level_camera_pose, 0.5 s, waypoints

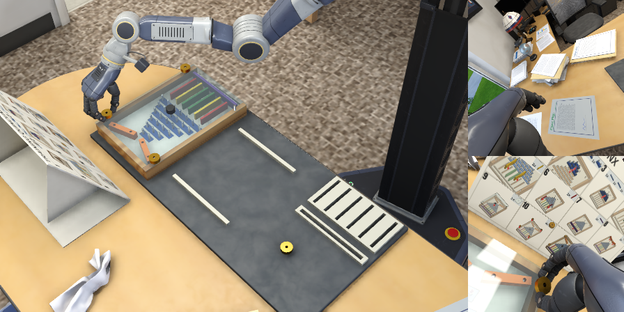R -373 1118 1122, 0 100 0, -79 0 -61, 20, tips 13 28 124, 23 63 125, 6 63 125, -10 40 61, -21 40 55. L 496 776 639, 0 100 0, 58 0 82, 96, tips 15 12 123, 21 -106 124, 4 -106 125, -13 -107 122, -28 -104 102. Base. Camera 1189, -3 76 65, 100 4 0
R407779530500600500421500439020t500500500i500500500m500500500r500500500l500500500 L624694410500600500558500582096t500500500i500500500m500500500r500500500l500500500 B500500500

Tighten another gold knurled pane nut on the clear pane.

R407780530500600499406501535004t504515496i499492497m500492497r499502496l500501497
